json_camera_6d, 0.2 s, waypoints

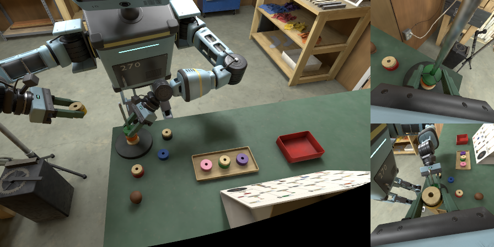R -337 -44 634, 70 9 71, 51 63 -58, 44. L -224 24 807, -66 72 21, -51 -63 58, 44. Camera 709, -3 -66 -75
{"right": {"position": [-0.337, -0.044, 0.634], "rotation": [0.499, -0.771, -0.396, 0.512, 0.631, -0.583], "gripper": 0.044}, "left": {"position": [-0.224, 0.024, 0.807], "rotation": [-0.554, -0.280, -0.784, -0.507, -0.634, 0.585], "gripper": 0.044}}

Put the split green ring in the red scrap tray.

{"right": {"position": [-0.337, -0.044, 0.634], "rotation": [0.499, -0.771, -0.396, 0.511, 0.631, -0.584], "gripper": 0.028}, "left": {"position": [-0.224, 0.010, 0.790], "rotation": [-0.554, -0.281, -0.783, -0.508, -0.631, 0.586], "gripper": 0.028}}
